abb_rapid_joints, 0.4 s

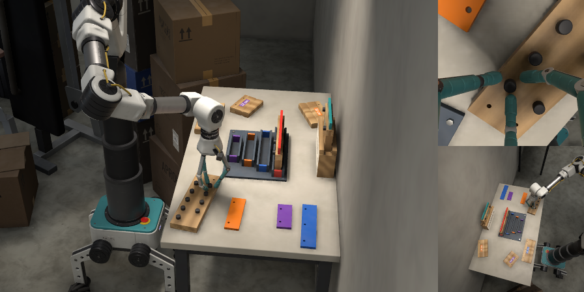R joints 50 72 -82 117 64 -70 -131, 424 -377 36, 0 0 -100, -100 -2 0, 26, tips 0 -19 200, 17 10 200, -17 10 199. Torso joints 522. Base. Camera 669 -2068 1381, -10 82 -57, 99 13 0
MoveAbsJ [49.5,71.8,-81.6,117.4,63.8,-70.0,-131.4], vmax, fine, tool0;
g_MoveTo 26.1;
Set_thumb [0.0,-19.3,199.8];
Set_index [17.0,9.5,199.6];
Set_middle [-17.1,9.6,199.4];
Set_torso [521.7];
Set_base [0.0,0.0,0.0];

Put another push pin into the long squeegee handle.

MoveAbsJ [49.4,71.8,-81.7,117.4,63.6,-69.9,-131.3], vmax, fine, tool0;
g_MoveTo 16.0;
Set_thumb [0.0,-12.9,199.8];
Set_index [11.8,7.4,199.6];
Set_middle [-12.9,7.5,199.4];
Set_base [0.1,-0.1,0.0];
